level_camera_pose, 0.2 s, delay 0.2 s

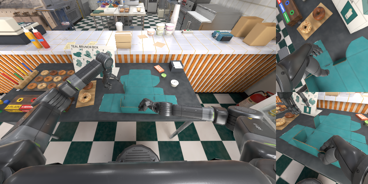R 13 593 320, -57 82 -9, -10 5 99, 0, tips 17 36 122, 20 48 124, 3 47 123, -12 46 121, -27 49 109. L -177 507 490, 51 85 13, 86 -51 2, 70, tips 15 -4 124, 21 -89 125, 4 -89 125, -12 -90 122, -28 -90 109. Base. Head -1 51. Camera 655, 0 78 62, 100 0 0
R503648330443582491490505599000t500500500i500500500m500500500r500500500l500500500 L456627372551585513586449502070t500500500i500500500m500500500r500500500l500500500 B500500500 E500500

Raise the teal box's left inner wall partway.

R503637331444582490491506599000t503534482i499483490m501494496r500498498 L429629354557582503582443503070l500498500 E501500
